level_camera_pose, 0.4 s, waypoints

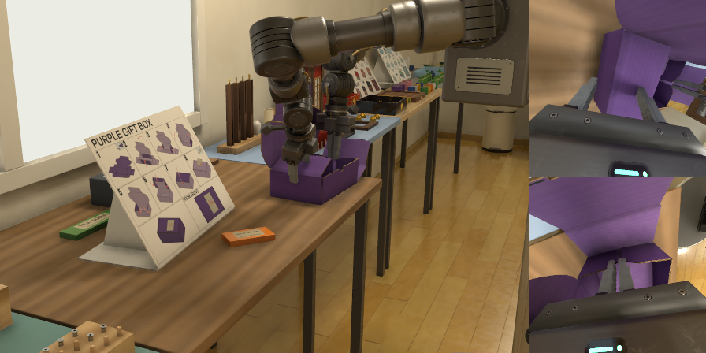R 203 471 1885, -5 100 -7, 85 0 -52, 7. L 92 452 1668, 6 85 52, 45 -49 75, 70. Base. Camera 546, 0 27 96, 100 0 0
R551618721495600493585500448007 L523613667506585552545451575070 B500500500

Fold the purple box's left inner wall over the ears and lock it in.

R551619721496600492585500448009 L526618673495594534550473582067
